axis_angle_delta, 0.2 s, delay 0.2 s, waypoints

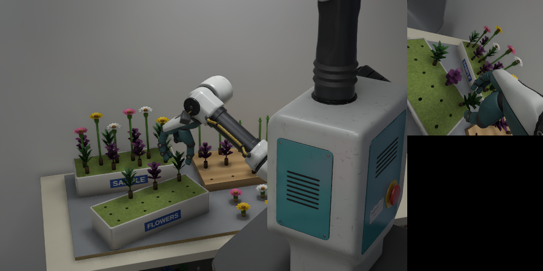R 560 -312 144, 0 0 -100, 100 8 0, 46, tips 15 16 124, 24 77 126, 6 77 125, -10 41 58, -22 40 52. Base. Camera -402 876 989, 53 -72 -46, -81 -58 -2

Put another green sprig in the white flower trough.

position: 0.0 0.0 0.0; rotation: 0.33 -0.35 -0.88 0.7; gripper: 5.1; thumb: 0.0 -0.2 0.0; index: 0.0 0.3 0.0; middle: 0.0 0.3 0.0; ring: 0.0 -0.1 0.5; little: 0.1 -0.2 0.4
base: 0.0 0.0 0.0
